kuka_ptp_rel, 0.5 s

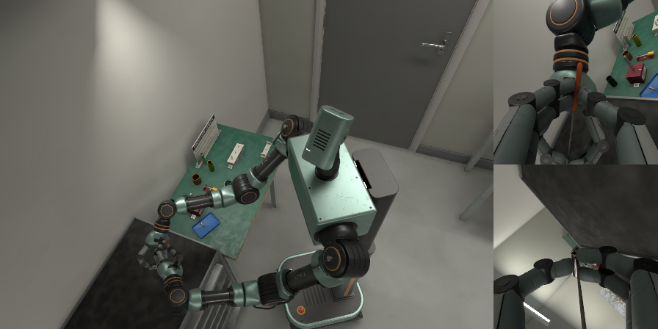R joints 41 -9 60 43 -64 157, 730 16 313, 48 73 -48, -71 1 -71, 2, tips 0 -10 129, 12 9 131, -12 9 131. L joints 35 -5 72 70 -81 -27, 642 -25 388, 21 -96 -21, -70 1 -72, 0, tips 0 10 145, 12 -7 146, -12 -8 147. Torso joints 868. Base. Camera 293 512 1533, -1 -58 -81, -98 18 -12

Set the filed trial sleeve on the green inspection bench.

R: GRIP(0.0)
L: PTP_REL {A1 1.38, A2 0.23, A3 -1.38, A4 0.25, A5 0.04, A6 0.00}
L: GRIP(0.5)
